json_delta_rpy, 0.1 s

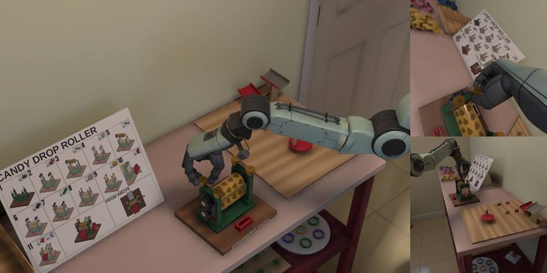R 605 438 172, -1 1 -100, 86 51 0, 16, tips 19 39 148, 32 75 150, 7 73 148, -13 51 67. Base. Camera -197 1321 1358, 51 -56 -66, -74 -67 0

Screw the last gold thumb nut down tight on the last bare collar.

{"arm": {"position": {"x": 0.0, "y": 0.3, "z": 0.6}, "rotation": {"roll": 0.1, "pitch": 0.0, "yaw": -6.9}, "grip": 0.01, "thumb": {"thumb_x": -0.3, "thumb_y": -1.7, "thumb_z": 1.0}}}
